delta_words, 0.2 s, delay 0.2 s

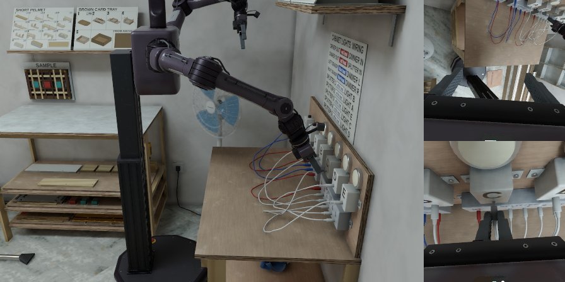R 383 591 1206, 54 84 -2, -5 0 -100, 11. L 160 215 1910, 9 87 -49, -3 -49 -87, 110. Base. Camera 1622, 0 37 93, 100 1 0

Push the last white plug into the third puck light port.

R right 15 up 3 near 1 tipaway 0 close 10 L left 2 B500500499
